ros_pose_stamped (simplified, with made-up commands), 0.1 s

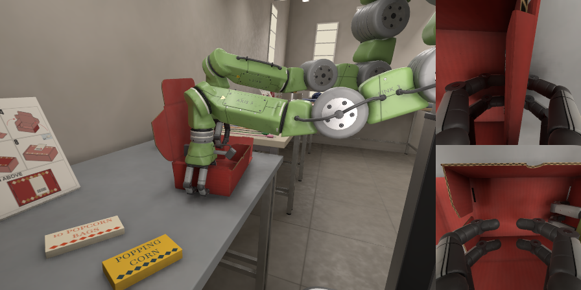R 535 -27 95, 0 -1 -100, 5 100 -1, 23, tips 18 -20 130, 18 20 130, -18 20 131, -18 -20 131. L 537 123 2, 0 0 -100, 5 100 0, 4, tips 18 10 127, 18 -10 126, -18 -10 126, -18 10 127. Base. Camera 344 706 300, 24 -94 -25, -97 -25 2
right_pose: {position: {x: 0.5352, y: -0.0275, z: 0.0951}, orientation: {x: -0.027, y: -1.000, z: 0.005, w: 0.002}}
right_gripper: {position: 0.0234}
right_thumb: {thumb_x: 0.0185, thumb_y: -0.0198, thumb_z: 0.1302}
right_index: {index_x: 0.0184, index_y: 0.0196, index_z: 0.1304}
right_middle: {middle_x: -0.0184, middle_y: 0.0197, middle_z: 0.1305}
right_ring: {ring_x: -0.0184, ring_y: -0.0197, ring_z: 0.1305}
left_pose: {position: {x: 0.5367, y: 0.1234, z: 0.0019}, orientation: {x: -0.027, y: -1.000, z: -0.001, w: 0.002}}
left_gripper: {position: 0.0038}
left_thumb: {thumb_x: 0.0183, thumb_y: 0.0099, thumb_z: 0.1273}
left_index: {index_x: 0.0184, index_y: -0.0099, index_z: 0.1259}
left_middle: {middle_x: -0.0184, middle_y: -0.0102, middle_z: 0.1265}
left_ring: {ring_x: -0.0184, ring_y: 0.0099, ring_z: 0.1273}
base: {forward: 0.0000, left: 0.0000, turn_left: 0.000}

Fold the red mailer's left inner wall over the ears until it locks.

right_pose: {position: {x: 0.5364, y: -0.0196, z: 0.0524}, orientation: {x: -0.027, y: -1.000, z: 0.003, w: 0.001}}
right_thumb: {thumb_x: 0.0185, thumb_y: -0.0199, thumb_z: 0.1295}
right_index: {index_x: 0.0184, index_y: 0.0198, index_z: 0.1305}
right_middle: {middle_x: -0.0184, middle_y: 0.0200, middle_z: 0.1306}
right_ring: {ring_x: -0.0184, ring_y: -0.0199, ring_z: 0.1306}
left_pose: {position: {x: 0.5370, y: 0.1233, z: 0.0026}, orientation: {x: -0.028, y: -1.000, z: 0.001, w: 0.001}}
left_gripper: {position: 0.0000}
left_thumb: {thumb_x: 0.0182, thumb_y: 0.0009, thumb_z: 0.1223}
left_index: {index_x: 0.0194, index_y: 0.0061, index_z: 0.1149}
left_middle: {middle_x: -0.0174, middle_y: 0.0088, middle_z: 0.1115}
left_ring: {ring_x: -0.0184, ring_y: -0.0087, ring_z: 0.1144}
base: {forward: 0.0000, left: 0.0001, turn_left: 0.000}
